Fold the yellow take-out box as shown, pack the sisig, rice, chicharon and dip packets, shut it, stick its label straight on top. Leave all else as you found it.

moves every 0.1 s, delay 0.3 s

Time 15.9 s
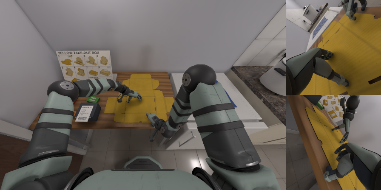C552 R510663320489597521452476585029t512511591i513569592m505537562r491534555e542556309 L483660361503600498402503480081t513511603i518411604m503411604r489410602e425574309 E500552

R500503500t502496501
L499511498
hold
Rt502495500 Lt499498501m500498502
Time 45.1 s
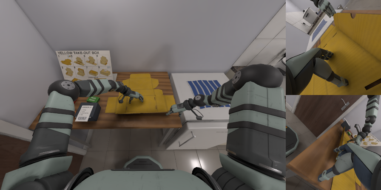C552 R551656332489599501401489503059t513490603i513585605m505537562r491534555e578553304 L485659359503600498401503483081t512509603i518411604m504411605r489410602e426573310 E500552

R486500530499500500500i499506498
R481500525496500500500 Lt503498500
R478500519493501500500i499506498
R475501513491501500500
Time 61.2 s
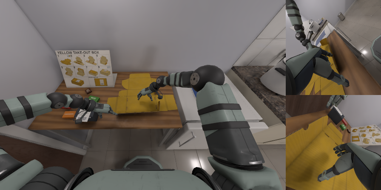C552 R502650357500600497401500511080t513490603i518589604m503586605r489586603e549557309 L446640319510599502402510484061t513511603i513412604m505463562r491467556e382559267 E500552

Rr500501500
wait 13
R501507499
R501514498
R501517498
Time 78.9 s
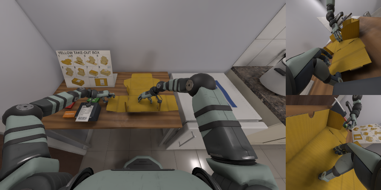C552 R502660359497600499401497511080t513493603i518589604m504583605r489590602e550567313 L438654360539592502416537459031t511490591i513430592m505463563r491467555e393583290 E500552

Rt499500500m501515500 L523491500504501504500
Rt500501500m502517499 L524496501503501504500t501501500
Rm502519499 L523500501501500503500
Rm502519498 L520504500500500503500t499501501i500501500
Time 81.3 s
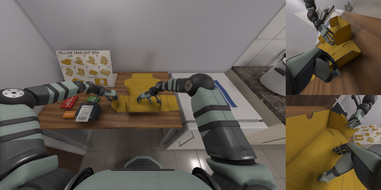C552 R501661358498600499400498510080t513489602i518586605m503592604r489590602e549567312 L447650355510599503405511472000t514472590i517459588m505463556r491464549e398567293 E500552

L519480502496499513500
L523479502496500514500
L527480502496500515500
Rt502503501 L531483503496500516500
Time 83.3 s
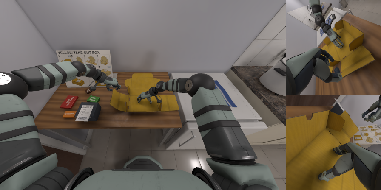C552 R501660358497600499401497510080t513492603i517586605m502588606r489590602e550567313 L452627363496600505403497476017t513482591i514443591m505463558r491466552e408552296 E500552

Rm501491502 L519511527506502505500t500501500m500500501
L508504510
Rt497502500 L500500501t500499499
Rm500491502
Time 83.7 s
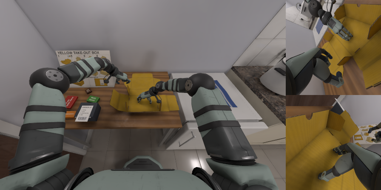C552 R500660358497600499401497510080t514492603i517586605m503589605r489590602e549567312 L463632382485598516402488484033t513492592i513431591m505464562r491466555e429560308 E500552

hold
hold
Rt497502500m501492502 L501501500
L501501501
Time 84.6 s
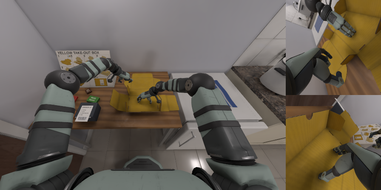C552 R501660358497600499401497511080t514493603i517587605m503589605r489590602e549567312 L465633385484597518402486484032t513491591i513430591m505464562r491466555e432562309 E500552

hold
Li500499501
Rt496501500 Lt501503505i500496507m499499507r500501504
Lt501508511i501489512m499490527r500500520
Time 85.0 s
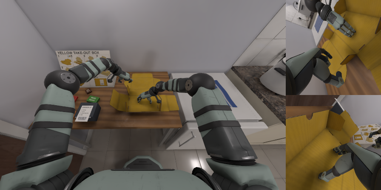C552 R501660358497600499401497511080t514493603i518587605m503590605r489590602e549567312 L464634385484597518402486484032t513491591i513430591m505464562r491466555e432562309 E500552

Rm501492502 Lt500515512i503486511m498466540r498479541
Lt498515507i504490506m499454533r498456543
Lt501511501i502493501m499459516r498446525
Rt495502500 Lt500505499i502497500m500476502r500465507
Lm500489499r500482498
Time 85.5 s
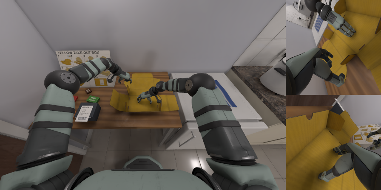C552 R501660358497600499401497511080t514493603i518587605m503589606r489590602e549567312 L464634385484597518402486484051t514500602i514418603m504454590r491466577e432562309 E500552

Lt499501500r500493498
Rm501493501
Lr500498500
hold
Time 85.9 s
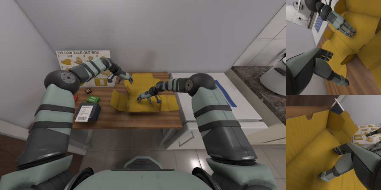C552 R501660358497600499401497511080t514493603i518587605m503589606r489590602e549567312 L464634385484597518402486484081t513510603i517411604m503413605r489414603e432562309 E500552

hold
hold
hold
hold
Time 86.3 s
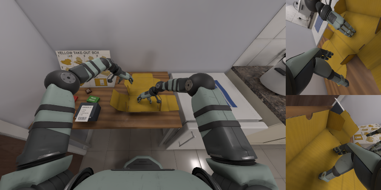C552 R501660358497600499401498511080t513493603i518588605m503589605r489590602e549567312 L465634385484597518402487484081t513511603i517411604m503411605r489410602e432562309 E500552

hold
hold
Rm501493503
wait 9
L507506499500501500500t500498501i500502501m500503501r500502500
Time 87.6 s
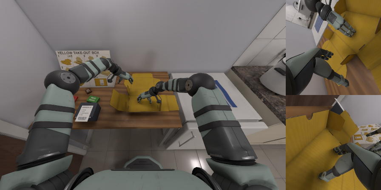C552 R501660358497600499401497511080t513493603i518588605m503590605r489590602e549567312 L464634385484597518402486484081t513511603i517411604m503411605r489410602e432562309 E500552

Rm501493502 L513512499t500494501i500506501m500507500r500506500
L510513499t500491501i500509501m500510500r500509500
L504511500t500489501i500510500m500511500r500510500
Rt496501500 L501510500t500491500i500510499m500511500r500510500
L500510500t500494500i500510500m500511500r500511500
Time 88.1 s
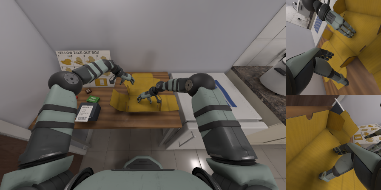C552 R501660358497600499401497511080t513493603i518588605m503590605r489590602e548567312 L468637385484597519402486485076t513506604i517418606m503417605r489416602e434564310 E500552

L500510500t500497499i500510500m500511500r500511500
Rm501493501 L500510500t500497498i500511500m500511500r500511500
L500509500t500494499i500511500m500510500r500511500
L500509500t500491500i500505500m500505500r500505500
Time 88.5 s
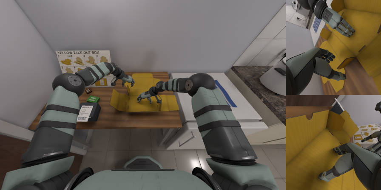C552 R501660358497600499401497511080t513493603i518588605m503589605r489590602e549567312 L468641385484597519402487485055t513496605i517429605m503429605r489428602e434566310 E500552

L500509499t500489500i500504500m500503500r500505500
L501508499t500496500i500501500m500501500
L501508500t500496499i500505499m500503499
Rm501494502 L501508500t500499500i500501500m500501500
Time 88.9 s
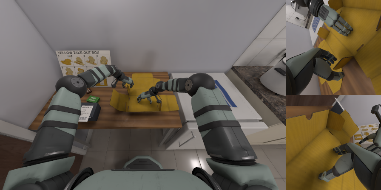C552 R501660358498600499401498511080t513493603i518588605m503589605r489590602e549567312 L468645385484597519402487485037t513489604i517439605m504440605r489438603e435569311 E500552

L500505500t500496500
Rm501494503 Li501500500
L501500500t500489498i500505499m500503499
Lt500498500i500501500m500502500r500501500
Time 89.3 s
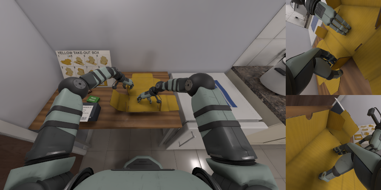C552 R501660358498600499401498511080t513493603i518588605m503589605r489590602e548567312 L468649385484597519402487485030t513484604i517442605m504441605r489441602e435571311 E500552

Lt500497500i500503500m500504500r500505500
Rt497501500 Lt500499501i500503501m500504501r500506500
Lm500504500r500506500
Lt500497500i500504500m500505500r500506500
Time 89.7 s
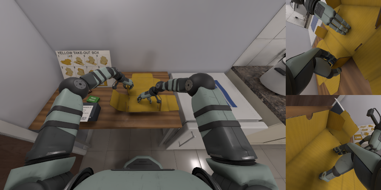C552 R501660358497600499401497511080t512493603i518588605m503590605r489590602e548567312 L468649385484597519402487485022t513478604i517444605m504443605r489442602e435571311 E500552

Lt500496500i500506500m500505500r500506500
Rm500494502 Lt500496500i500506500m500505500r500506500
Lt500496500i500505500m500505500r500506500
Rt498501500 Lt499496500i500506500m500505500r500506499
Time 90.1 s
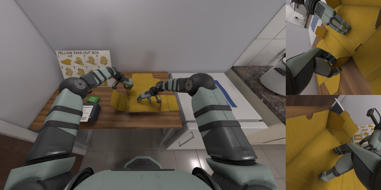C552 R501660358497600499401497511080t512493603i518588605m503590605r489590602e549567312 L468649385484597519402487485013t513475604i518450605m504449605r489450603e435571311 E500552

Lt499496500i500505500m500505500
Lt500496500m500504500
Lt500495498i500504498m500501499
Lt501488496i499508497m500502498r501502499
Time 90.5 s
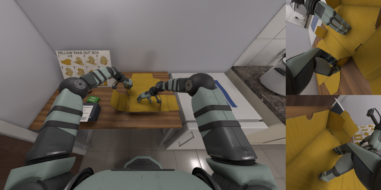C552 R501660358497600499401497511080t512493603i518588605m503590605r489590602e549567312 L468649385484597519402487485003t513471605i518456606m504455606r489456602e435571311 E500552

Lt502481492i499511495m500505497r501503499
Lm500505497
Rt499501500 Lt502482493i499512495m500506497
Lr501504498
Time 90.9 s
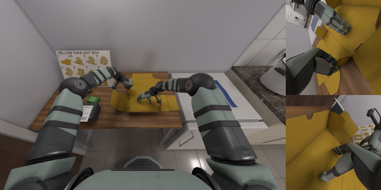C552 R501660358497600499401497511080t513493603i518588605m503590605r489590602e548567312 L468649385484597519402487485000t513470604i517457605m503456605r489457602e435571311 E500552

hold
Li497511495
Rm500493501
hold
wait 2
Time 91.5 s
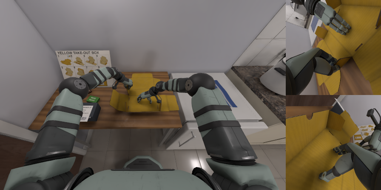C552 R501660358497600499401497511080t513493603i518588605m503590605r489590602e548567312 L468649385484597519402487485000t513469604i518458605m503457605r490457602e435571311 E500552

hold
Rt499501500
Rm501493502
Rt500501500 L500498497501500501500
Rm501493503 L501496494
Rm500493503 L502494491502500500500
L503493488502499500500r500502499
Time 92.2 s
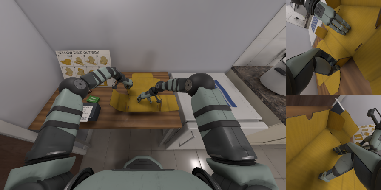C552 R501660358498600499401498511080t513493603i518588605m503590605r489590602e548567312 L468649385484597519402487485000t513469604i517458605m503457605r490457602e435571311 E500552

L504493484502499500500e487488496
L504494482503500501500e485488494
L504495480503500501500
Rm498493502 L504497479503500500500
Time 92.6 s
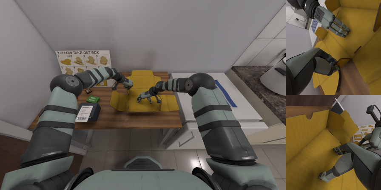C552 R500660358497600499401497510080t513493602i518588605m504590605r489590602e548566312 L469647382484596522402487485000t512469604i517458605m503457605r490457602e431566309 E500552

Rm497493502 L503500478502500500500
L502503478502500500500
L502507479502500500500t505481493m501504499
Rm496493502 L502509480502500500500
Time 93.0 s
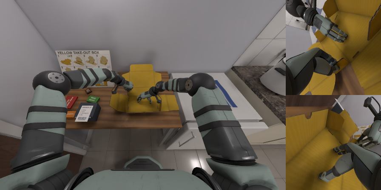C552 R500660357497600499401497510080t513493602i518588605m505590605r489590602e549566312 L470645375483595527402487484000t511469604i517459605m503457604r490457602e424561306 E500552

L502512481502500501500
Rm496492502 L501513483502500501500t507481492i500510496m501503498
L501513487
L501513490500500500500
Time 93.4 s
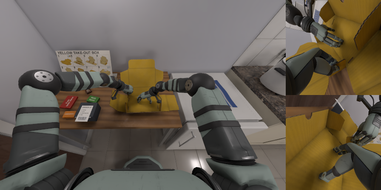C552 R500660358497600499401497510080t513493602i518588605m505590605r489590602e549567312 L470647368483593532402488483000t510469604i517459605m503458605r490457602e419558304 E500552

L500514491500500500500
L500514492500500501500
L500511495
Rt501501501 L500507498499500500500t506481492m500502500
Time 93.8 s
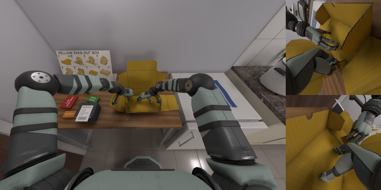C552 R500660358497600499400497509080t512493602i518588605m504590605r489590602e549567313 L471650363482592536402488482000t512469604i521459605m504458604r490457602e417559304 E500552

hold
Rt502501501 Li495510495
hold
hold
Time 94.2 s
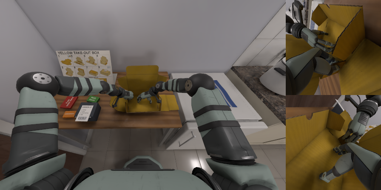C552 R500660358497600499400497509080t512493603i518588605m503590605r489590602e548567313 L471653362482591537402488482000t513469604i521459605m504458604r490457602e417560304 E500552

L500504500i502510496
hold
Rt503500500
hold
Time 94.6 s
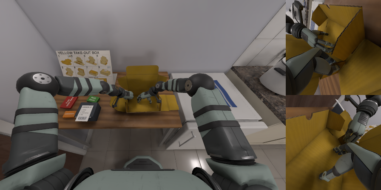C552 R500660358497600499400497509080t512493603i518588605m503590605r489590602e548567313 L471653361482591537402488482000t512469604i514459605m504457605r490457602e417560304 E500552

hold
hold
hold
Rt503500500
hold
Rt504500500
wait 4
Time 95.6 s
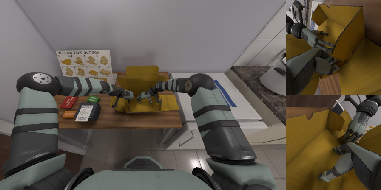C552 R500660358497600499400497509080t513493603i518588605m503590605r489590602e548567313 L471653361482591537402488482000t513469604i517458605m504457605r490457602e417560304 E500552

R510498498498503497500
R516482498t504500500
R514463498t499498501m499495501
R511452496499502499500t497501502i500498501m501500499r500497500
R512455495496506501500t497500501i500499500m502504498r500498500
R515464495493511503500t498504500i500499500
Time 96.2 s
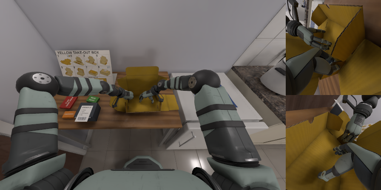C552 R505655357499600497401500511080t516493603i518588605m501583607r489590602e550563310 L471653360482591536402487483000t514469604i517458605m504457605r490458601e417560303 E500552

R518473496489516504500t499503500i500497500m501499499r500497500
R520479496486520505500t500507501i500496501m501498500r500493500
R521481496485522506500t500501500i500498500m501499500r500499500
R520482496485521507500t500504500i500496500m500497500r500498500
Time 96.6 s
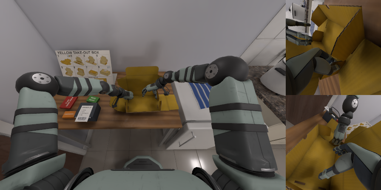C552 R510637355496599490403498523079t513494604i517586605m503586605r489588602e556548306 L471653361482591536402488482000t514469604i517458605m504457605r490457602e417560303 E500552

R519487496486520509500t500503500i500496500m500495500r500496500
R517494495486519512500i500496500m500495500
R515499495487519515500t500503500i500499500m500499500r500496500
R514502495488518516500t500512500i500494500m500497500r500498500 Lt503482492
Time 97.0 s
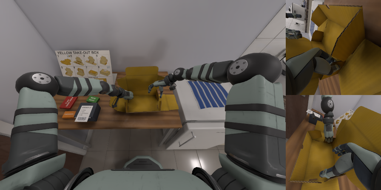C552 R520629353477593470418498557069t513499605i517580605m503582605r489583602e571544301 L471653361482591536402487482000t514468604i517458605m504457605r490458602e417560303 E500552

R513503494488518517500t500501500i500499500m500499500
R512503494488518517500t500508500i500494500m500495500
R513503494488517517500t500494500i500502500m500499500
R512503494489517517500
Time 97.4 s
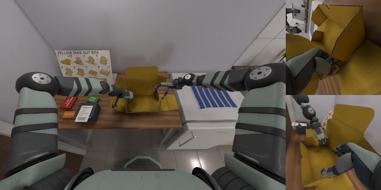C552 R524628351451579464435495576059t513506605i517576606m503579605r489579602e582549299 L471653360482591536402487482000t513468604i517458605m504457605r490458602e416560303 E500552

R511503493490517517500
R508504494492516518500
R500508495499513520500
R494511496507511522500
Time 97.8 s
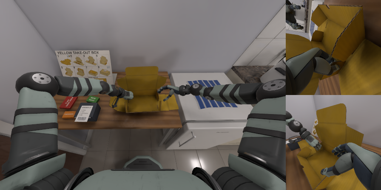C552 R529629349424557468459496591062t513502605i517577606m503577605r489579602e596558294 L471653361482591536402487482000t513468604i517458605m504457605r490458602e416560303 E500552

R492512496510511523500
R492511497510510521500
R495506497506506513500
R497502498502502505500
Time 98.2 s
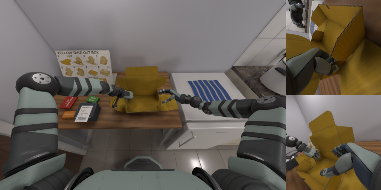C552 R528632348406529485480485597064t513501605i517577606m503577605r489579602e603573292 L471653361482591536402487482000t513468604i517458605m504457605r490458602e416560303 E500552

hold
hold
hold
hold
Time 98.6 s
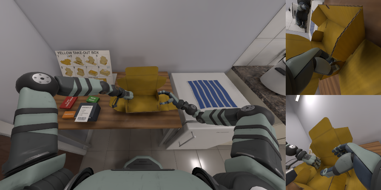C552 R527634348401514494491476597064t513501605i517577606m503577605r489579602e602588292 L471653361482591536402487482000t513468604i517458605m504457605r490458602e416560303 E500552

R498500499
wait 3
R498509502
R497518504500499500500
R497515503
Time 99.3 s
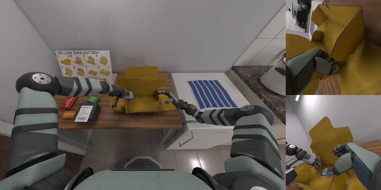C552 R526634348401514494491476597064t513501605i517577606m503577605r489579602e602588292 L471653361482591536402487482000t513468604i517458605m504457605r490458602e416560303 E500552

R498507501
R499504500
R499504501
R499503505t498500499
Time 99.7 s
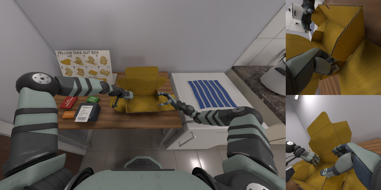C552 R525640349401514493490476597064t513501605i517577606m503577605r489579602e599594294 L471653360482591536402487482000t513468604i517458605m504457605r490458602e416560303 E500552

R499502509
R499503511t496500499
R499504511t495499500
R499505511t494499500
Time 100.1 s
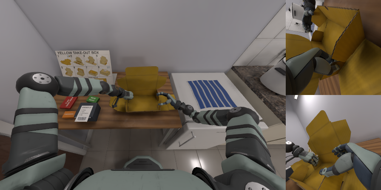C552 R525641351401514493490476596063t516502605i517577606m503577605r489579602e598595294 L471653361482591536402487482000t513468604i517458605m504457605r490458602e416560303 E500552

R499506510
R499505505t493498499
R499505501t493497499 Lt502482493r500501500
R499506499
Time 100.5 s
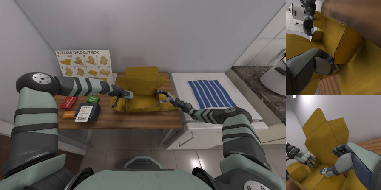C552 R525642357401514493490476596062t515503605i517577606m503577605r490578602e595598296 L471653361482591536402487482000t513468604i517458605m504457605r490458602e417560303 E500552

R500507499t493496499
Rt492495499r498502500
hold
R499506498t492493498r497502500
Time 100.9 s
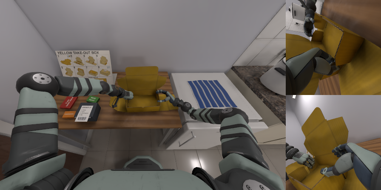C552 R525643358401513493490475596060t515504605i517577606m503577605r491577602e594600297 L471653361482591536402487482000t513468604i517458605m504457605r490457602e417560303 E500552

Rt491492498
Rr496502500 Lt502486495i500508497m500502499
Rt490491498 Lt501495499i500503499m500501500r500501500
Rr496502500 Lt500501500i499500500m500499500r500499500
Rt490491497r496503500 Li500499500
Rt490491497r496503500 Li500499500m500499500r500498500
Rt490491497r495502499 Lt500500499i500498500m500498500
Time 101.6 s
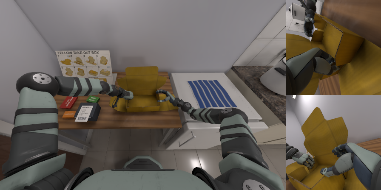C552 R525643359401513493490475596061t514503605i517577606m503577605r491577602e593600297 L471653361482591536402487482000t513469604i518458606m504457605r490457602e417560303 E500552

Lt501502499i500495500m500496500r500497500
Rt490491498 Lt501506499i500487500m500492500r500493500
Rr496500500 Lt501510500i500480498m500489500r500488500
Rt490492497 Lt500507500i500489498
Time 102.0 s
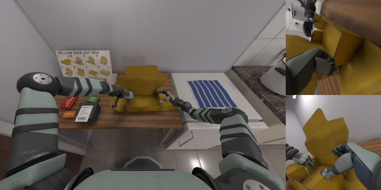C552 R525642359401513493490475596063t513502604i517577606m503577605r490579602e593600297 L471654361482591536402487482003t512472604i517458605m504455605r490455602e417560303 E500552

Rt493495498r498498501 Lt500503501i500494500
Rt498504500i500498500m500499500r499498501 Lt500499500
Rt499509501i500495500m500497500r500498501 L500497500t500498501
Rt499510500i500494500 L500483498t500498500
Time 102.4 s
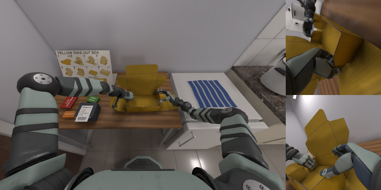C552 R525642359401513493490474596064t513500605i517577606m503577605r490581601e593600297 L471654361482592536402487482023t513480604i517443604m504445605r489445602e417560303 E500552

Rt498505500i500497500m500499500 L499467497499500499500t500501500i500498500m499497500r500497500e492482491
Rt497500500i500501500 L494457495493500495500t500504500i500496500m499495500r500495500e485481486
Rt497496500i500503500m500501500 L487455494487500490500t500501500i500499500m500498500r500498500
Rt497495500i500503500 L474466494487501489500t500504500i500497500m500497500r500497500
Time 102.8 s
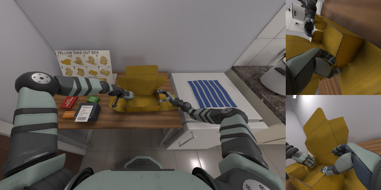C552 R525643358401513493490474596052t516509605i517572606m504575605r493580602e593600296 L471649360482592536402487482023t513479605i517443605m504443605r489443602e415556301 E500552

Rt497495500m500501500 L462480494491501491500t500502500i500499500m500499500r500499500
Rt497495499i500502500 L453492494494501493500t500505500i500495500m500495500r500495500
Rt497495499m499501500 L449498495496501493500t500501500i500499500m500499500r500499500
L448501496498501493500t500504500i500496500m500496500r500496500
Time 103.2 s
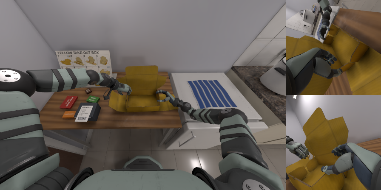C552 R525643358401513493490474596054t516508605i517575606m504576605r493580602e593600297 L463633357494598521401498484030t513482604i517439606m503439605r489439602e404551293 E500552

L449504496499501492500t500506500i500494500m500494500r500494500
Rt496495500m500501500 L456511496500502490500t500509500i500491500m500491500r500491500
L465521497501502488500
L482533499502502487500
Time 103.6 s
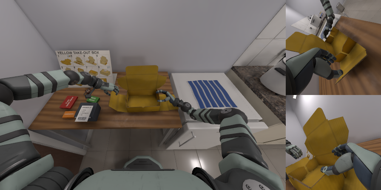C552 R525643358401513493490474596057t516507605i517576606m503576605r492580602e594600297 L441632355506598516401508486037t513485604i517436606m503436605r489435602e393556285 E500552

Ri500501500 L498539499502502488500t500502500
L512522500501501493500
L520499501500500497500
L526485501501500496500
